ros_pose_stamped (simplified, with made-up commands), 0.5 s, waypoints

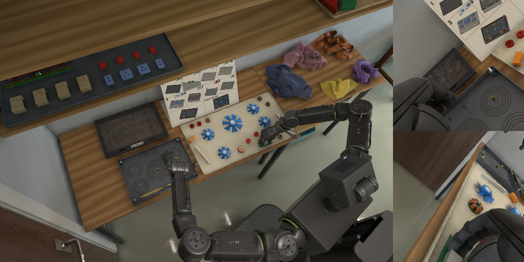R 430 -207 19, 0 0 -100, 35 94 0, 21, tips 13 21 105, 20 54 105, 5 55 105, -8 33 55, -18 33 50. L 599 277 153, 0 0 -100, -97 26 0, 81, tips 13 10 103, 18 -89 104, 3 -90 105, -11 -90 102, -24 -88 86. Base. Camera 198 539 1362, 34 -33 -88, -64 -77 4
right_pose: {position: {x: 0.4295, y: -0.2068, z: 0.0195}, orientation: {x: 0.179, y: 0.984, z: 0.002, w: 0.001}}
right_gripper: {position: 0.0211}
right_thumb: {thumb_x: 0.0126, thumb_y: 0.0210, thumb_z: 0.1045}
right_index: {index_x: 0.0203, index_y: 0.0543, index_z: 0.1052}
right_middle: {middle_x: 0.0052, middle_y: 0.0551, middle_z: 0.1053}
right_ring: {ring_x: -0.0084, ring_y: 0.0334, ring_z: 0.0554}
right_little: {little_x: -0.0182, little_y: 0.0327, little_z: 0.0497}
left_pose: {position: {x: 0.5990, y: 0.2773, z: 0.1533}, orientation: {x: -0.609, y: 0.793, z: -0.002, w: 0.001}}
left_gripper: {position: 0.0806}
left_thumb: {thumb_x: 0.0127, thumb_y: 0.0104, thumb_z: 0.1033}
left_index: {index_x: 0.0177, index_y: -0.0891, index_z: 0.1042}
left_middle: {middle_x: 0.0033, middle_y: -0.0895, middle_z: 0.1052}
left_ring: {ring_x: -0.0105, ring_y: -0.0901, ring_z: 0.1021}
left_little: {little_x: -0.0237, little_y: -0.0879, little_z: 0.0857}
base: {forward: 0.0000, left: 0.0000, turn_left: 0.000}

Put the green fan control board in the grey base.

right_pose: {position: {x: 0.4316, y: -0.2069, z: 0.0414}, orientation: {x: 0.179, y: 0.984, z: 0.002, w: 0.001}}
right_gripper: {position: 0.0061}
right_thumb: {thumb_x: 0.0136, thumb_y: 0.0344, thumb_z: 0.1010}
right_index: {index_x: 0.0192, index_y: 0.0465, index_z: 0.1034}
right_middle: {middle_x: 0.0052, middle_y: 0.0509, middle_z: 0.1033}
right_ring: {ring_x: -0.0084, ring_y: 0.0333, ring_z: 0.0511}
right_little: {little_x: -0.0167, little_y: 0.0327, little_z: 0.0463}
left_pose: {position: {x: 0.5989, y: 0.2772, z: 0.1535}, orientation: {x: -0.609, y: 0.793, z: -0.002, w: 0.001}}
base: {forward: -0.0001, left: 0.0000, turn_left: 0.000}
